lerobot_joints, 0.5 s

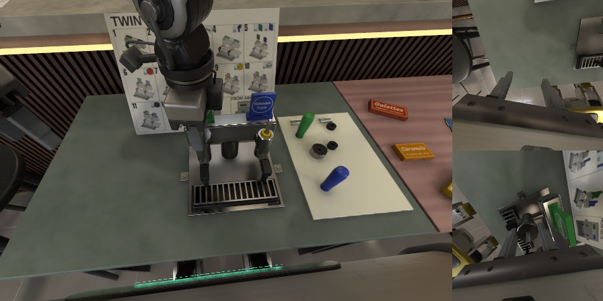R joints 146 -6 -134 107 -28 47 163, 339 19 161, 0 0 -100, 99 -17 0, 40. L joints 95 72 -73 128 -75 106 -142, 322 274 210, 0 0 -100, -35 -94 0, 59. Torso joints 331. Base. Head -6 55. Camera 112 -7 427, 57 -6 -82, -10 -99 0
{"right_j1.pos": 145.5, "right_j2.pos": -6.4, "right_j3.pos": -133.9, "right_j4.pos": 107.4, "right_j5.pos": -28.2, "right_j6.pos": 46.8, "right_j7.pos": 162.8, "right_grip.pos": 37, "left_j1.pos": 95.2, "left_j2.pos": 71.6, "left_j3.pos": -73.2, "left_j4.pos": 127.7, "left_j5.pos": -74.9, "left_j6.pos": 106.0, "left_j7.pos": -141.7, "left_grip.pos": 54, "t1.pos": 331.0, "forward.pos": 0.0, "left.pos": 0.0, "turn_left.pos": 0.0, "pan.pos": -6.0, "tilt.pos": 55.1}

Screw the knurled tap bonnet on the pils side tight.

{"right_j1.pos": 145.6, "right_j2.pos": -6.4, "right_j3.pos": -133.8, "right_j4.pos": 107.4, "right_j5.pos": -28.2, "right_j6.pos": 47.2, "right_j7.pos": 162.7, "right_grip.pos": 50, "left_j1.pos": 95.1, "left_j2.pos": 71.6, "left_j3.pos": -73.2, "left_j4.pos": 127.7, "left_j5.pos": -74.9, "left_j6.pos": 105.9, "left_j7.pos": -141.7, "left_grip.pos": 54, "t1.pos": 331.1, "forward.pos": -0.2, "left.pos": 0.0, "turn_left.pos": 0.0, "pan.pos": -6.2, "tilt.pos": 55.0}
